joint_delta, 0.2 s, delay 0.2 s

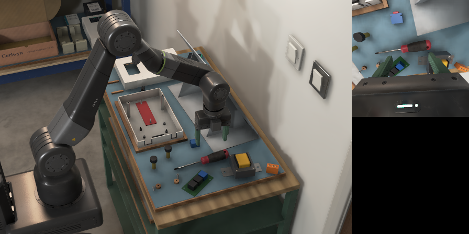R joints -5 40 82 0 58 -79, 583 -23 126, 0 0 -100, 99 -11 0, 85. Torso joints 423. Base. Camera 19 -1194 1370, 26 70 -66, 94 -34 1

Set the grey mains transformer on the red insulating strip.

R568582348498568450500 B500500500
